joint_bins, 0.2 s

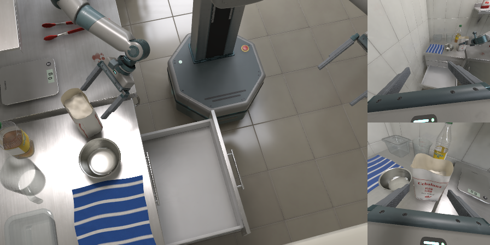R joints 75 96 -83 139 -145 102 108, 410 -653 1001, 31 -73 -61, -92 -38 0, 128. L joints 82 33 -35 97 -83 80 -5, 661 74 1298, 30 -82 -48, -93 -36 4, 128. Torso joints 678. Camera 1046 -505 2319, -34 10 -93, 24 97 2

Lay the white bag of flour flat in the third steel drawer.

122 129 123 114 121 111 127 255 128 128 128 128 128 128 128 255 128
